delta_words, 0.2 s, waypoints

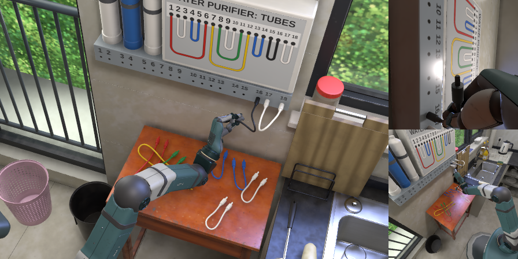R 204 1253 1072, 85 -10 52, -28 -91 29, 0, tips 12 43 125, 18 51 126, 7 43 68. Base. Camera 1649, 3 78 63, 100 -4 0

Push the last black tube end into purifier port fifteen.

R left 1 near 3 tipaway 0t503492500i498510501m500500506
